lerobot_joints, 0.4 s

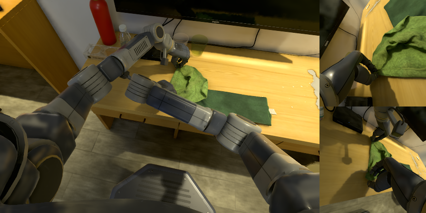R joints -15 49 -64 77 6 -107 97, 457 81 536, 0 0 -100, 88 -47 0, 22, tips 14 28 124, 21 65 126, 4 65 125, -13 65 122, -28 68 109. L joints 8 63 -57 36 80 -55 -65, 675 29 525, 19 -1 -98, -31 95 -7, 0, tips 15 -31 124, 21 -46 124, 7 -46 125, -13 -47 122, -27 -49 109. Torso joints 260. Camera 99 14 1104, 49 10 -87, 20 -98 0
{"right_j1.pos": -15.4, "right_j2.pos": 49.2, "right_j3.pos": -63.8, "right_j4.pos": 76.6, "right_j5.pos": 6.1, "right_j6.pos": -107.4, "right_j7.pos": 96.6, "right_grip.pos": 23, "right_thumb_x.pos": 14.5, "right_thumb_y.pos": 28.3, "right_thumb_z.pos": 124.4, "right_index_x.pos": 21.1, "right_index_y.pos": 64.8, "right_index_z.pos": 125.7, "right_middle_x.pos": 4.2, "right_middle_y.pos": 65.3, "right_middle_z.pos": 125.3, "right_ring_x.pos": -12.9, "right_ring_y.pos": 64.6, "right_ring_z.pos": 121.8, "right_little_x.pos": -27.6, "right_little_y.pos": 67.5, "right_little_z.pos": 109.2, "left_j1.pos": 8.3, "left_j2.pos": 63.3, "left_j3.pos": -56.8, "left_j4.pos": 35.6, "left_j5.pos": 79.6, "left_j6.pos": -54.5, "left_j7.pos": -65.2, "left_grip.pos": 0, "left_thumb_x.pos": 15.4, "left_thumb_y.pos": -31.4, "left_thumb_z.pos": 124.0, "left_index_x.pos": 20.6, "left_index_y.pos": -45.7, "left_index_z.pos": 124.0, "left_middle_x.pos": 7.3, "left_middle_y.pos": -45.6, "left_middle_z.pos": 124.7, "left_ring_x.pos": -12.8, "left_ring_y.pos": -46.7, "left_ring_z.pos": 122.0, "left_little_x.pos": -27.1, "left_little_y.pos": -48.8, "left_little_z.pos": 109.5, "t1.pos": 260.0}

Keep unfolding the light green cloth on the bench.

{"right_j1.pos": 2.5, "right_j2.pos": 49.5, "right_j3.pos": -71.1, "right_j4.pos": 93.5, "right_j5.pos": 11.3, "right_j6.pos": -98.7, "right_j7.pos": 73.8, "right_grip.pos": 24, "right_thumb_x.pos": 15.5, "right_thumb_y.pos": 27.2, "right_thumb_z.pos": 124.4, "right_index_x.pos": 21.1, "right_index_y.pos": 65.8, "right_index_z.pos": 125.7, "right_middle_x.pos": 4.2, "right_middle_y.pos": 66.3, "right_middle_z.pos": 125.3, "right_ring_x.pos": -13.0, "right_ring_y.pos": 66.3, "right_ring_z.pos": 121.8, "right_little_x.pos": -27.7, "right_little_y.pos": 68.5, "right_little_z.pos": 109.2, "left_j1.pos": 8.3, "left_j2.pos": 63.3, "left_j3.pos": -56.8, "left_j4.pos": 35.7, "left_j5.pos": 79.6, "left_j6.pos": -54.6, "left_j7.pos": -65.1, "left_grip.pos": 0, "left_thumb_x.pos": 18.3, "left_thumb_y.pos": -62.4, "left_thumb_z.pos": 110.9, "left_index_x.pos": 18.7, "left_index_y.pos": -30.5, "left_index_z.pos": 116.2, "left_middle_x.pos": 5.4, "left_middle_y.pos": -38.1, "left_middle_z.pos": 120.5, "left_ring_x.pos": -12.8, "left_ring_y.pos": -46.6, "left_ring_z.pos": 122.0, "left_little_x.pos": -27.0, "left_little_y.pos": -48.8, "left_little_z.pos": 109.5, "t1.pos": 259.5}
